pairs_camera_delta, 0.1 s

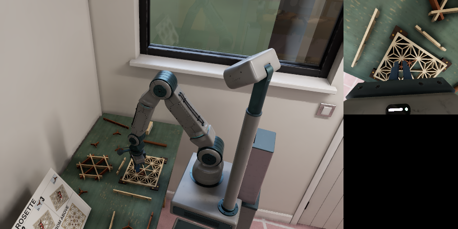R -187 290 1526, -7 81 59, -43 -56 71, 10. Base. Camera 2064, 5 -80 -59

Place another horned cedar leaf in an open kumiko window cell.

position x=-40 y=+0 z=-24 rotation rx=-0.9 ry=-8.3 rz=-4.1 grip=+3 | base forward=+0 left=+0 turn_left=+0.0
